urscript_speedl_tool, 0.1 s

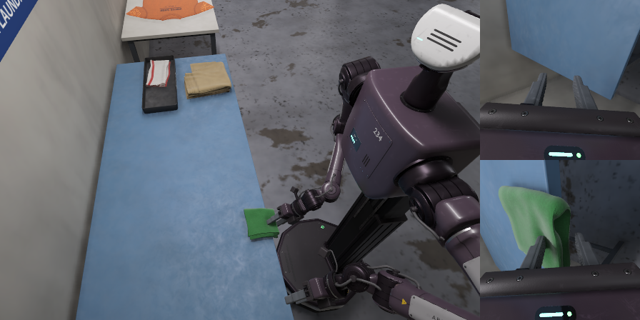R 146 1099 494, -66 74 -12, 73 67 13, 46. L 159 878 156, -70 71 -13, 69 71 13, 40. Base. Camera 1105, 0 80 60, 100 0 0

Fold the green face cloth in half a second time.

speedl(in_tool([-0.008, -0.016, 0.004, 0.00, 0.00, 0.00]), a=5) # right
rq_move(165) # right
speedl(in_tool([0.000, 0.000, 0.000, 0.00, 0.00, 0.00]), a=5) # left
rq_move(162) # left
set_base([0.000, 0.000, 0.00])
